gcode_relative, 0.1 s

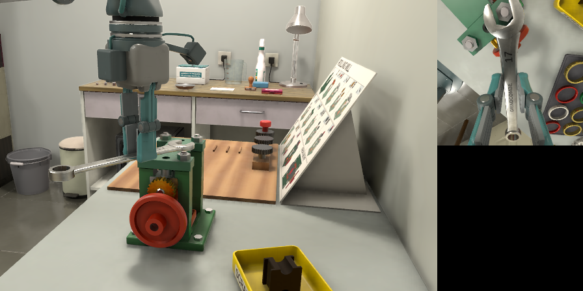R 760 -69 179, 0 0 -100, 81 -59 0, 18. Base. Camera 931 -569 336, -13 95 -28, 99 14 3

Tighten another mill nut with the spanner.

G91 G1 X-19.7 Y-3.2 Z0.6 A0.0 B0.0 C-2.5 S0.0
